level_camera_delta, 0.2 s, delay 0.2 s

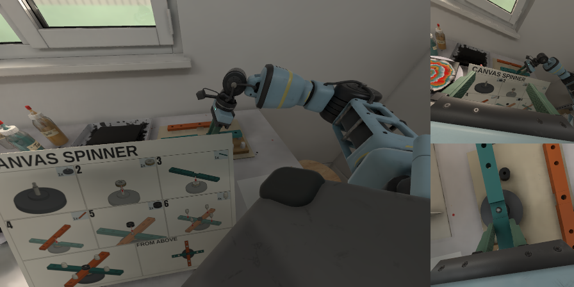R -14 349 428, -36 93 -7, -16 1 99, 31. L -292 80 42, 13 39 91, 98 -21 -4, 110. Base. Head -43 43. Camera 431, 0 68 74, 100 0 0

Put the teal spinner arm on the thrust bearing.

R500505500500500500469 L500500500 B500500500
